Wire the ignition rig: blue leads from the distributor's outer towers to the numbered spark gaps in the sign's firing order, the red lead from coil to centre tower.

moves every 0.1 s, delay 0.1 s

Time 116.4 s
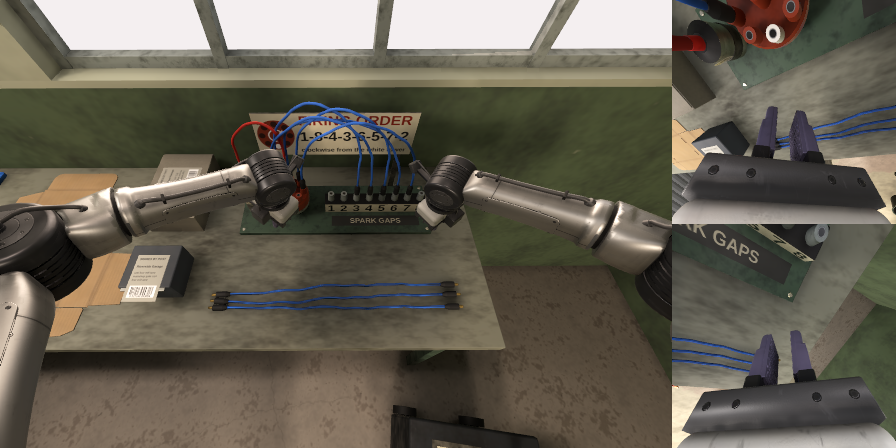C558 R560649343521597514573475563019e608581284 L462644340478597514574526438019e406582290 E500558

R508501473485486481500 L481506471484515519500
R509501473484486481500 L482505471485515519500
R509501473484486481500 L482505471485514519500
R508500473485486481500 L481504471485514519500
R508501474485486481500 L481505472485515519500e510487505
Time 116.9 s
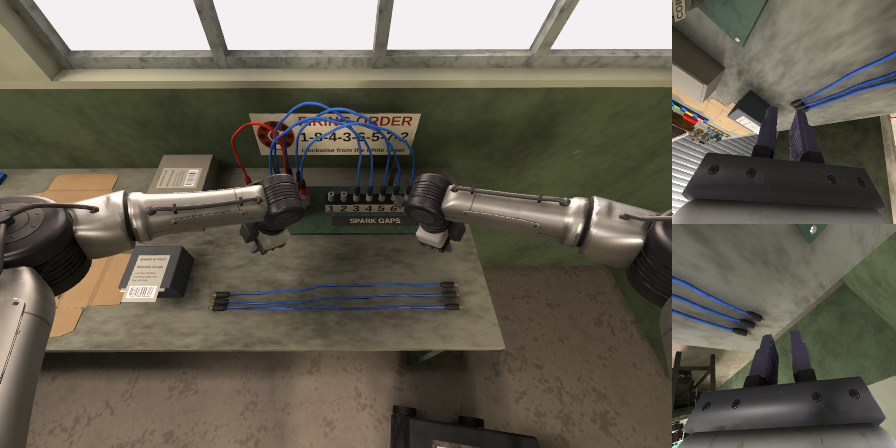C558 R564650328553585498544475586019e603578288 L452647325448585498545526414019e407580290 E500558

R508503475485486481500 L482507473485515519500e513485506
R508507475486487481500 L482509473486514519500
R508512474486487482500e484505507 L482515472486513519500
R507520474486488483500 L483522473486513518500
R506527477488489485500 L486528476488512515500
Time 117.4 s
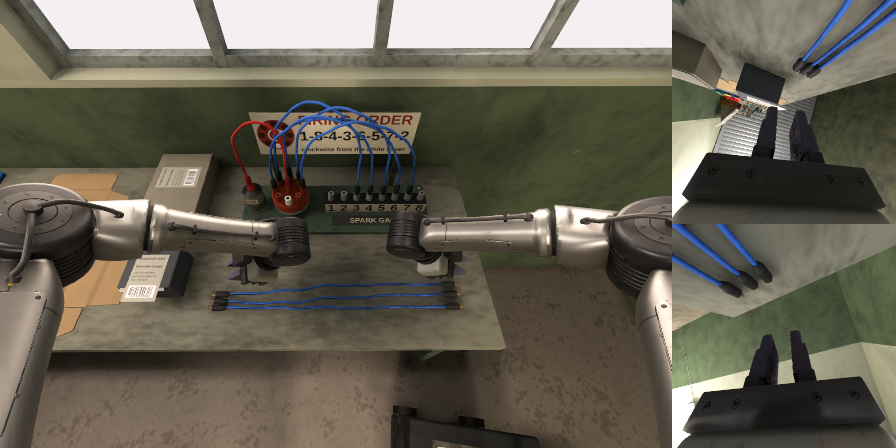C558 R569654315579561495514490598019e595581291 L442653310421561496513511401019e414579293 E500558

R506529481491491488500 L489530479491509512500
R505524485493493491500 L492525484493507509500
R503517490495496495500 L495517490495504506500
R501508496498498498500 L497508497
hold
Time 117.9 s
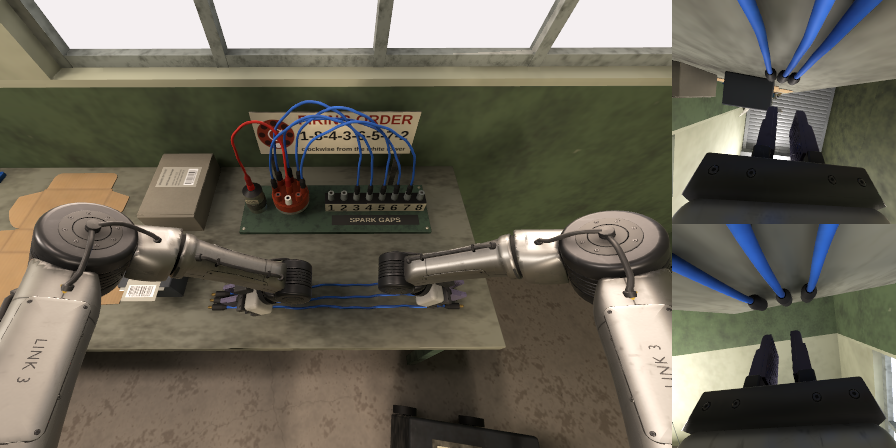C558 R571665308587548498502500600019e590589292 L438664303413548499501500400019e418588293 E500558

hold
hold
hold
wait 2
R501506502500499500500
R501512504500498500500
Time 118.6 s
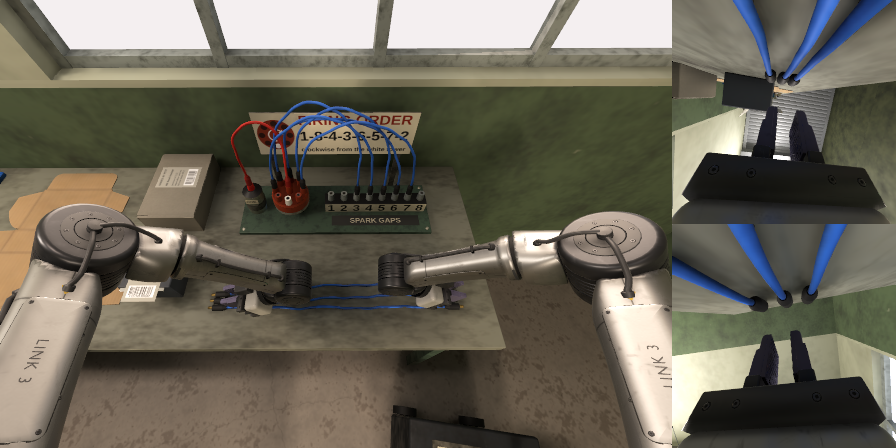C558 R571666308587549499501500600019e590590292 L438664303413549499501500400019e418588293 E500558

R501514504500498500500
R501513503500498500500
R501512502
R501511501500499500500
R500510500
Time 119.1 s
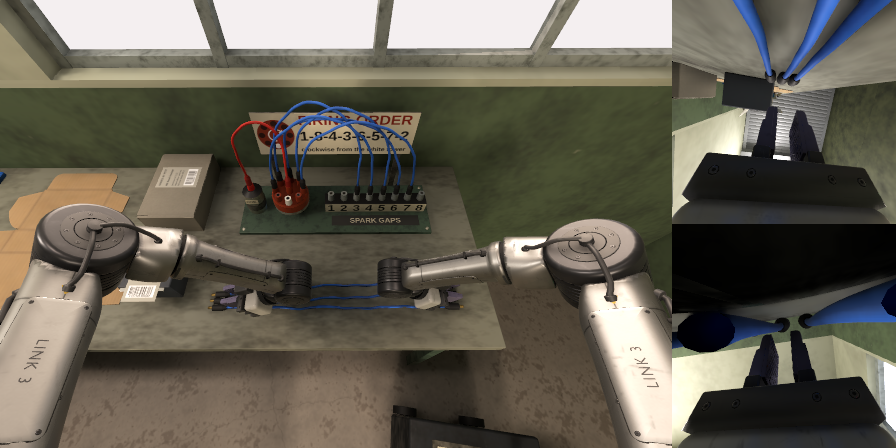C558 R572673309588548502498500600019e587594292 L438664303413549499501500400019e418588293 E500558

R500509500
R499508498500500500481 L500500499
hold
R500501502
hold
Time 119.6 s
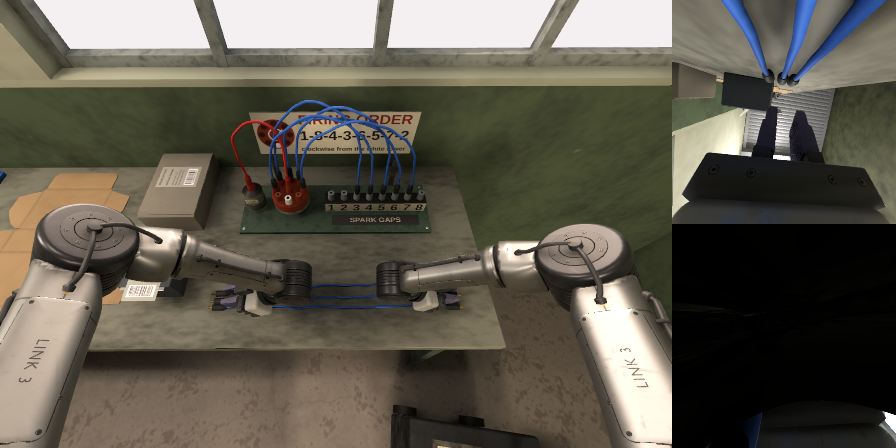C558 R571675309588548502498500600017e586596291 L438664303413549499501500400019e418588293 E500558

hold
hold
hold
hold
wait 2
R502494500 L500500500500501500523
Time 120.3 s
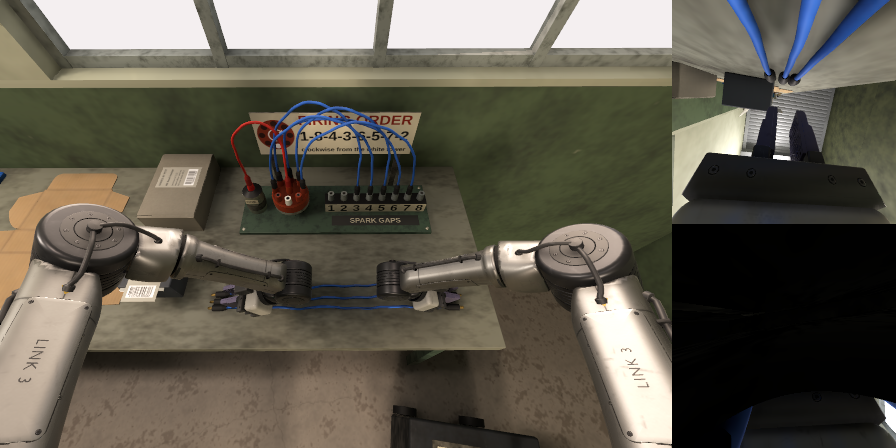C558 R571675309588548502498499600014e587596291 L438664303413549499501500400019e418588293 E500558

R506488500e506487501
R514488500
R520492501
R522496500
R518497500
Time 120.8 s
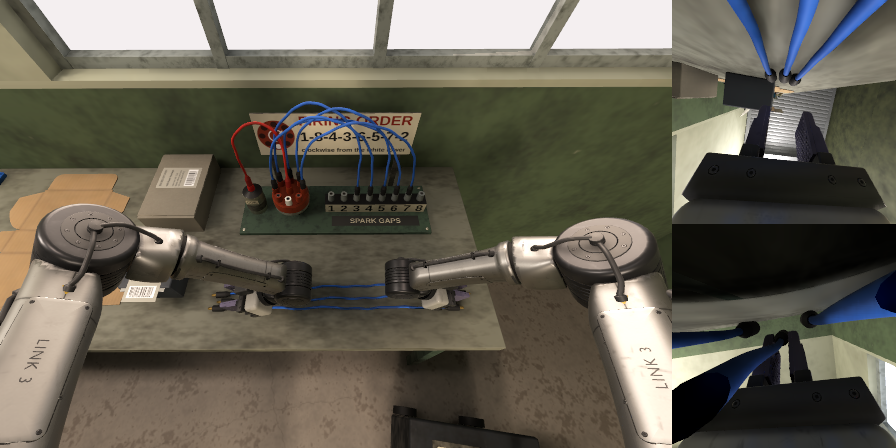C558 R578671310588548502498499600014e593591290 L438665303413549500501500400042e418588293 E500558

R510499500
hold
R500500500
hold
hold
